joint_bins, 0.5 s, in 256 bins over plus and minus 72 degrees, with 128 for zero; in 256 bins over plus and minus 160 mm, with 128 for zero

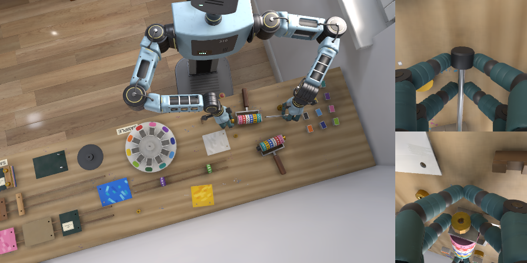R joints 94 30 -97 117 -107 59 89, 437 41 30, 29 41 -86, -95 2 -31, 0, tips 19 -4 130, 19 9 130, -19 17 131, -19 -18 131. L joints 82 83 -78 121 -96 83 37, 441 339 40, 22 -1 -97, 97 -2 22, 19, tips 18 18 131, 19 -16 131, -19 -10 131, -19 9 131. Torso joints 569. Base. Camera 603 -139 1164, -12 2 -99, 13 99 0

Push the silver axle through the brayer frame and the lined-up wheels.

126 128 128 128 125 125 131 1 128 128 128 128 128 128 128 128 128 128 128 128 128 126 128 130 126 129 132 9 128 128 128 128 128 128 128 128 128 128 128 128 128 128 128 128
